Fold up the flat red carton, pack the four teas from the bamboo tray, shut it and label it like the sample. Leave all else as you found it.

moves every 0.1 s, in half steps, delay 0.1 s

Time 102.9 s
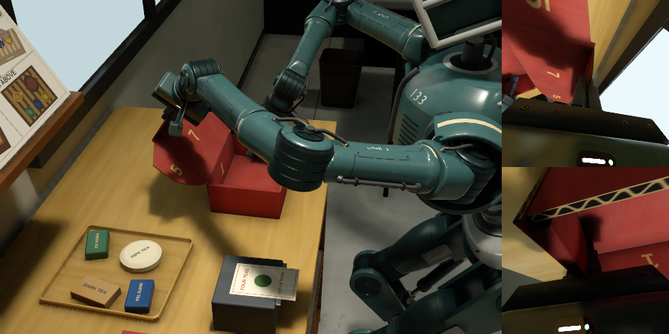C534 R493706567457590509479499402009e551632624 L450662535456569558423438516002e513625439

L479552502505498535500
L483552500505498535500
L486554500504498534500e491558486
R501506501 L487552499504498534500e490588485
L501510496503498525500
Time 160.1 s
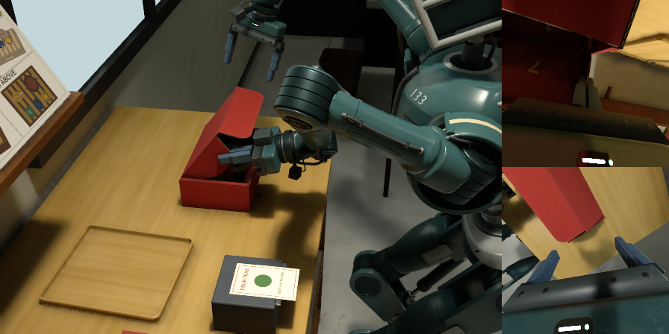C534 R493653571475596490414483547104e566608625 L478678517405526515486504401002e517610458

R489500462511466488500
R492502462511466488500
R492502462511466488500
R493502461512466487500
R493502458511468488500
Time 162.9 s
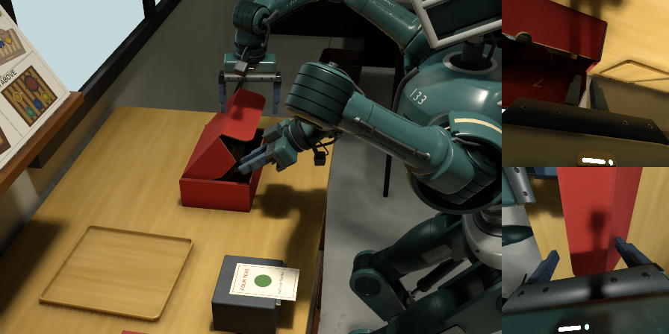C534 R494665547496600499400496499104e547610603 L490682515420559512487502401018e521604449

L484498410497500486500e521548365
L484498413498500487500e525566369
L489498445498500493500e519546419
hold
R501500501
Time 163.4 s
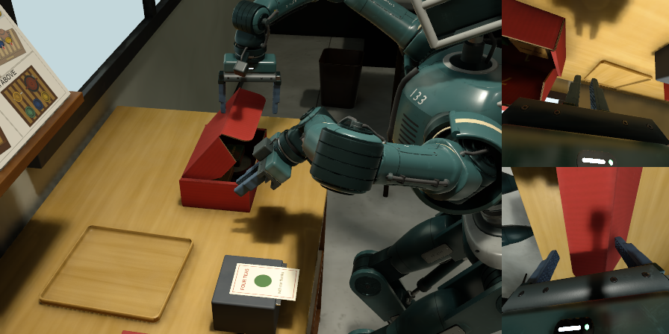C534 R494665547496600499400496500104e547610603 L488682495430571511487502401018e528614420

hold
R503502500500500500496 L493500499500500497500
R510510498 L459502502498500487500
R517520497500500500497 L420504506495502479500
R521530495 L403506509495502473500e482500527
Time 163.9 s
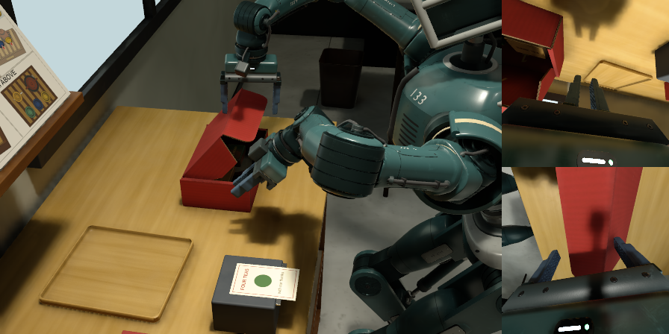C534 R495666547496600499400496500101e547610604 L484682496433574510487502401018e527615420

R521532495500500497483 L403506509495502473540e475502537
R508522497500500500500 L403504509495504473540e468510545
R490510499501500501474 L403506509495504473540e463518553
R482504499 L404506511495504473540e458526565
R480502500499498501474 L408506520495504473540e455532582
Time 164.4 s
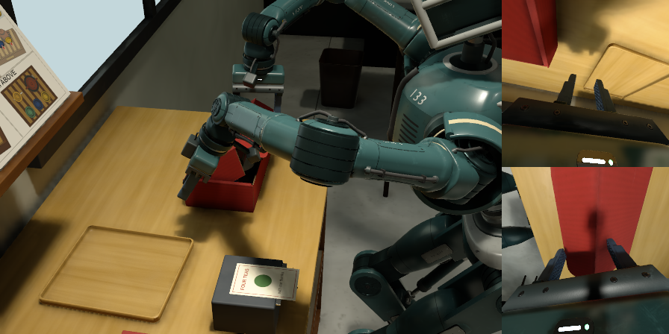C534 R497671546495600499400495500072e547611605 L458684498454589507485500401039e520617431

R480502500500498503500 L429510543497502475540
R482500499500500503500 L453514569495502476540
R487500499 L486516587494504475540
L512516597495504473535
R497500500 L528514598497502483500
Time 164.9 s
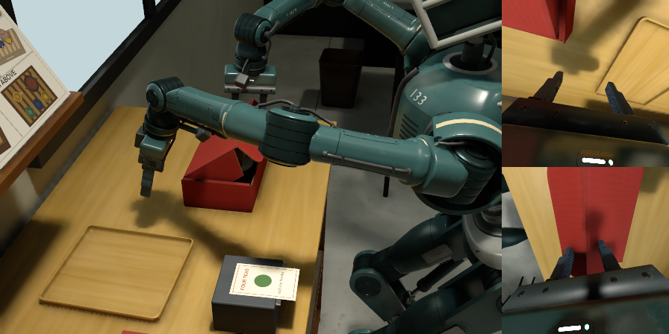C534 R493672546493600499400493499046e545612604 L442686510475597505482500402080e509627459

R497500500500500503497 L530516598498500493500
R497504500499500516500 L529516597
R499508499499498530497 L530516593
R497508500499498538500 L534526557
R497508500499500538500 L536536518
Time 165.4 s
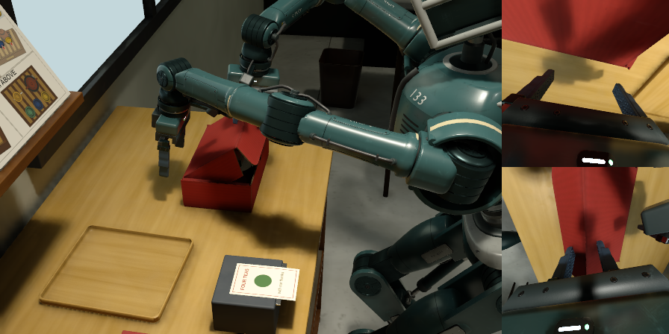C534 R492672546482598499402482499041e548611606 L450691539487599503481500402110e511634485

R493506502499500538500 L521528495
R492504500499500538500 L507510496
R493506502499500538500e519484510
R494508500499500538497
R494508500499500538500
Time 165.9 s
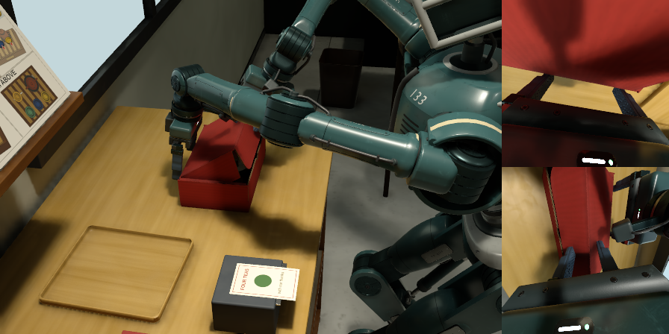C534 R491673546451587499413451499041e554607611 L455696541486599503481500402110e510634482

R496506499498498537500
R497504500499498524500
hold
hold
R497514497500500503497
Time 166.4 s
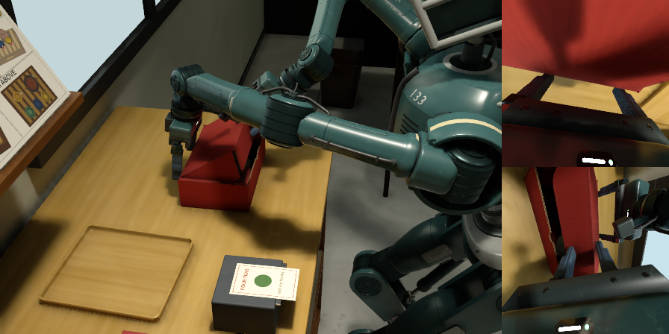C534 R490675546428569497431428500038e554607612 L455696541486599503481500402110e510634482

R497528497500500506495
R503536497500500497500e486510492
R507536498501500487500
R506524500502500474500
R504512501502500466515
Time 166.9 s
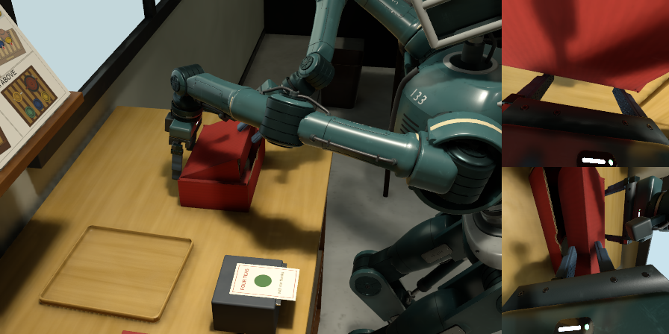C534 R491680545429570497429429500034e552609611 L455696541486599503481500402110e510634482

R507508501501502462500
R514512500501500465520 L500494497500500500460
R518522498501500473500 L488462483500500500460
R518534498501500484500 L477428467499502501460
R516544498 L475424445499506504460
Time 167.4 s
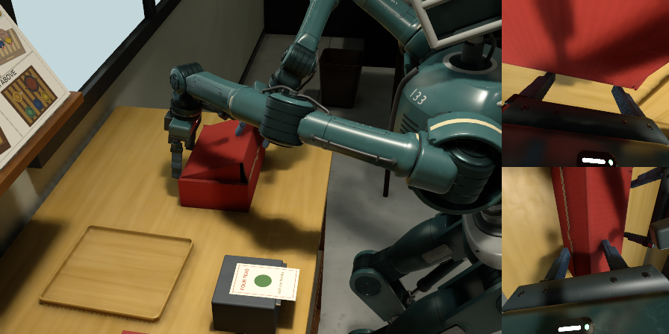C534 R494684546453588498412453500060e551609610 L454693540486599503481500402101e511632481

R510542498e489512495 L479438430497512509468
R506532500e491508495 L480450420493520516500
R501520499e494506497 L486460420490526519500
Re496504499 L494468420489530520500
R500498500500500497500 L501472418491530521500
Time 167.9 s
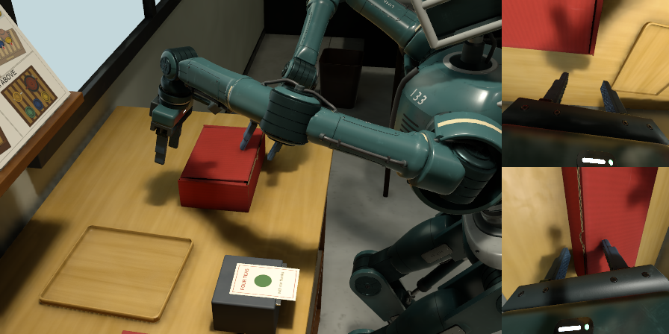C534 R496693545455589498411455500060e548612609 L449676521476597501467493406060e511621463

R494464506496500496500 L510476418491528521500e529466400
R486430512489500495500 L517480416491528521500
R476426525480502489500 L527486417489530520500
R468444533473504482500 L532492420490530519500
R458464541468504481500 L536496421490530519500
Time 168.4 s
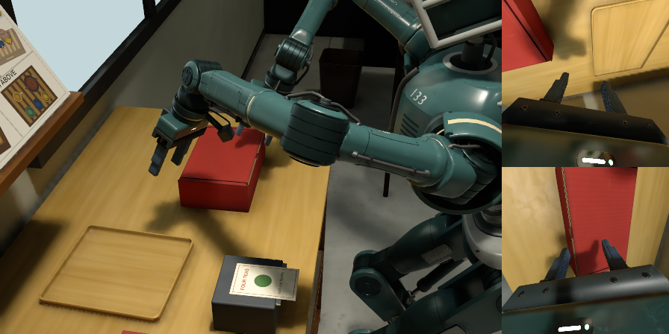C534 R494681548460591491408460503060e553611615 L452670498457590502446476420060e519614436

R453476546468502481468 L539498421489528520500
R450482549470502482500 L541498423491528521500
R449486551470504482500 L541498423492528520500e569532405
R449490551470504482500 L541498423490530519500e573554406
R449490551470502482500 L541500423489530520500e577578411
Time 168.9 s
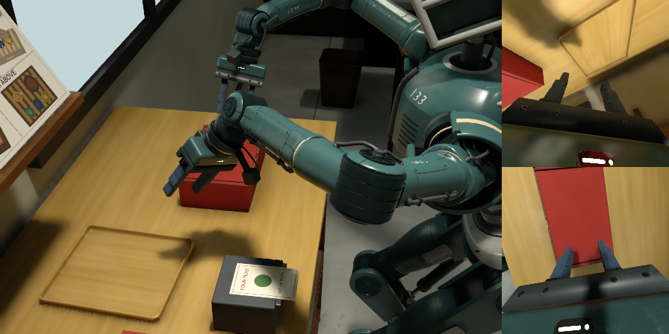C534 R483675559475591467403478514046e555623625 L461669479443581508433459437060e535619408

R450488549470502482500 L541500420489528520500
R453488546473504482500 L541498420491528521500
R470494529483504489500 L542500421492528520500
L542500421490528519500
L546500423489528520500
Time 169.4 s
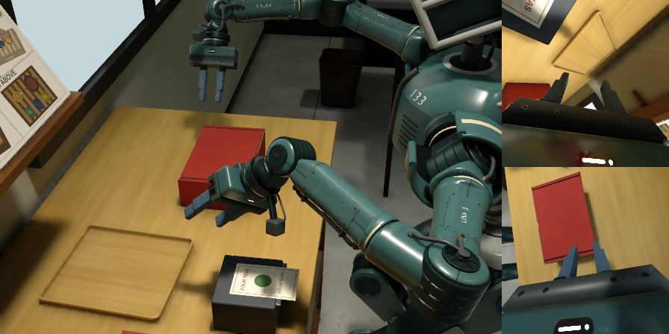C534 R469672572489581443402501520028e548633621 L474668456430569521429439464060e560644387

L551504427489530520500
L557506432489530520500e604610513
L562508438490530519500e595600528
L567512445491530521500e591592540
L572516450491530521500e586582549
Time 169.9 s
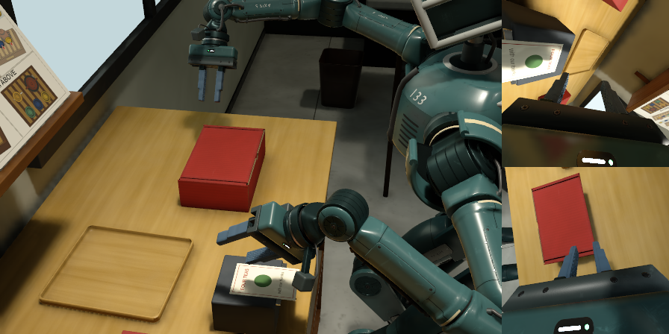C534 R469672572489581443402501520028e548633621 L488669436426557536436424489060e588674388

L577516460489530520500e576572554
L574516469490528519500e565558554
L546512483495518511500e537532533
L517506494
hold
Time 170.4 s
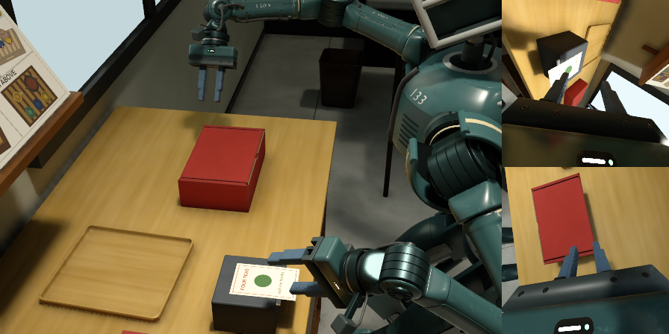C534 R469672572489581443402501520028e548633621 L506672427426546549451413508060e607691401

L499500499
hold
hold
B497498500
B488491498
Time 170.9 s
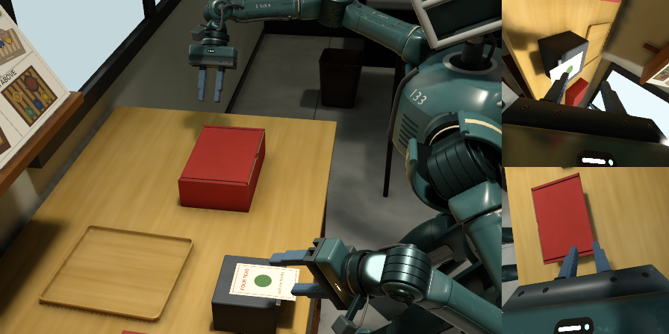C534 R469672573489581443402501520028e548633621 L506672426427547550451414509060e607691400

R501498501 B477483497
B470478496
B473480497
B482487498
hold
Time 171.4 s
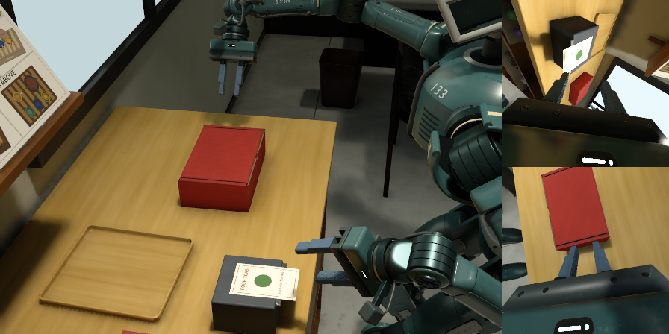C534 R481671579488581443402500521028e562633628 L517672433427547550451414509060e619691406

hold
hold
hold
hold
hold
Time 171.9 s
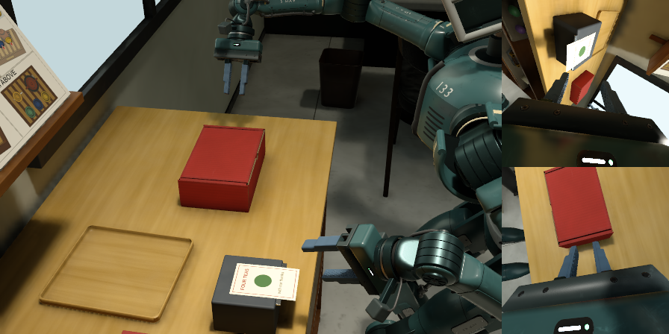C534 R484671581488581443402501521028e564633629 L520672434428547550451414509060e620691407

L499536501502500516496e543512527
L497570503506500531500e586502543
L489578509506498537496e588470526
L476568513506496534500e552458503
L472542515503496520496e512462484
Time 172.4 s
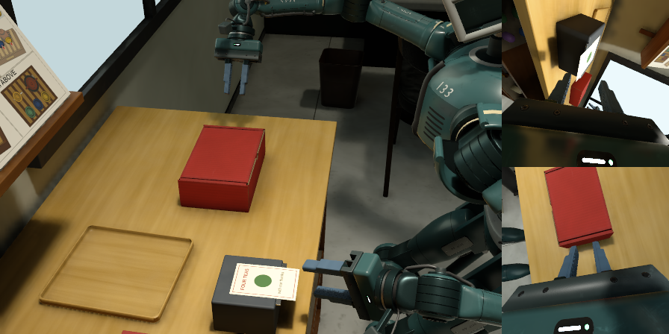C534 R485671581488581443402501521028e564633629 L518686436419528552470405506052e634690412

L472516515500498508500e488464469
L473502516499500501496e478460462
L475498515e475462465
L485498510500500500496e481476479
hold
